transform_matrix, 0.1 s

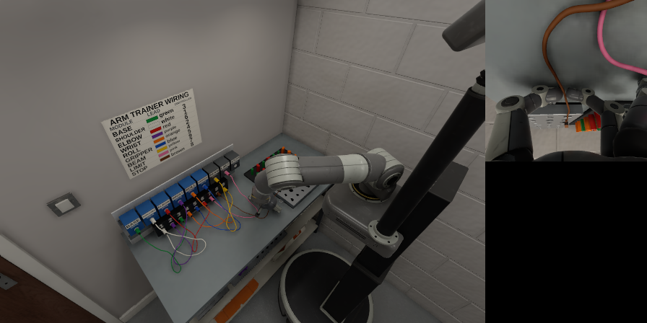R 452 104 6, 14 -48 -86, 99 14 8, 4, tips 0 -18 156, 30 124 157, 0 10 160, -30 122 160. Base. Camera -53 759 1084, 56 -49 -67, -68 -74 -2
matrix: -0.081 0.987 0.141 0.452 0.865 0.141 -0.482 0.104 -0.496 0.083 -0.864 0.006; gripper: 0.004; thumb: 0.000 -0.018 0.156; index: 0.030 0.124 0.157; middle: 0.000 0.010 0.160; ring: -0.030 0.122 0.160
base: 0.000 0.000 0.000

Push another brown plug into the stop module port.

matrix: -0.078 0.986 0.148 0.454 0.864 0.141 -0.483 0.104 -0.497 0.090 -0.863 0.003; gripper: 0.000; thumb: 0.000 -0.015 0.158; middle: 0.000 0.004 0.160; ring: -0.030 0.125 0.157
